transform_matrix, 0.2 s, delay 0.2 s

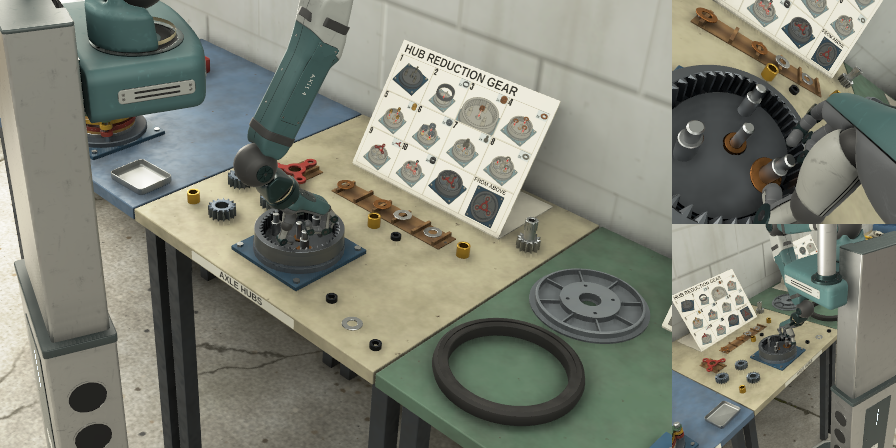R 367 52 55, 0 8 -100, 100 0 0, 30, tips 15 15 108, 17 76 108, 6 44 70. Base. Camera -263 -1368 1084, 37 76 -54, 91 -42 3
matrix: 0.001 1.000 -0.002 0.367 0.997 -0.001 0.080 0.052 0.080 -0.002 -0.997 0.055; gripper: 0.030; thumb: 0.015 0.015 0.108; index: 0.017 0.076 0.108; middle: 0.006 0.044 0.070
base: 0.000 0.000 0.000

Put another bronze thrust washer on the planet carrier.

matrix: 0.001 1.000 -0.001 0.369 0.997 -0.001 0.080 0.053 0.080 -0.001 -0.997 0.062; gripper: 0.028; thumb: 0.016 0.017 0.107; index: 0.016 0.077 0.107; middle: 0.006 0.044 0.074
